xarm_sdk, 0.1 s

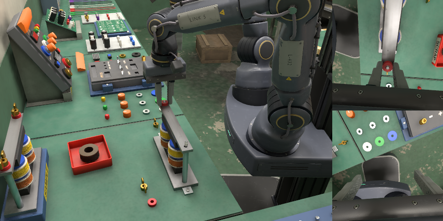R 360 -112 233, 0 0 -100, 0 -100 0, 110. L 402 155 151, 0 0 -100, 95 30 0, 21. Base. Camera 378 906 604, 2 -84 -55, -100 -2 0
right.set_servo_cartesian([359.9, -112.3, 233.4, 180.0, 0.1, 0.0])
right.set_gripper_position(850)
left.set_servo_cartesian([401.8, 155.3, 150.6, 180.0, 0.0, 107.5])
left.set_gripper_position(161)
base.move(0.0, 0.0, 0.0)

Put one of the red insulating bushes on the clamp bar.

right.set_servo_cartesian([360.1, -112.2, 233.3, 180.0, 0.1, 0.0])
left.set_servo_cartesian([401.5, 155.4, 144.9, 179.9, 0.1, 107.5])
left.set_gripper_position(3)
base.move(0.1, -0.1, 0.0)
